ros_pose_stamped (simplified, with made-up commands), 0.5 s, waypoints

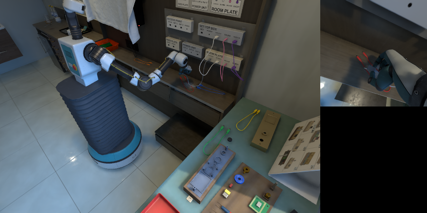R 545 -474 845, -7 29 -96, 98 -16 -11, 4, tips 18 32 107, 18 58 109, 7 44 65, -10 42 57, -22 41 52. Base. Camera -477 -1169 1643, 53 51 -68, 64 -76 -7
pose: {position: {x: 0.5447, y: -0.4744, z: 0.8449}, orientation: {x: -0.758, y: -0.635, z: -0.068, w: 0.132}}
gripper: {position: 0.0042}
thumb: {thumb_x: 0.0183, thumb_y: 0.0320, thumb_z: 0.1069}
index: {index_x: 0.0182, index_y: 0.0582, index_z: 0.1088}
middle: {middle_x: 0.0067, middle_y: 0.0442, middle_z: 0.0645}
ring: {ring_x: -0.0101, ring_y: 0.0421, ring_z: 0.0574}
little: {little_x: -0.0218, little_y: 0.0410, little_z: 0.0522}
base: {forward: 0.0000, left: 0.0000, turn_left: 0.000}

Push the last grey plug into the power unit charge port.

pose: {position: {x: 0.5640, y: -0.5068, z: 0.9248}, orientation: {x: -0.906, y: -0.396, z: -0.137, w: 0.053}}
gripper: {position: 0.0000}
thumb: {thumb_x: 0.0183, thumb_y: 0.0410, thumb_z: 0.1018}
index: {index_x: 0.0204, index_y: 0.0452, index_z: 0.1018}
middle: {middle_x: 0.0067, middle_y: 0.0450, middle_z: 0.0631}
ring: {ring_x: -0.0101, ring_y: 0.0423, ring_z: 0.0570}
little: {little_x: -0.0217, little_y: 0.0418, little_z: 0.0514}
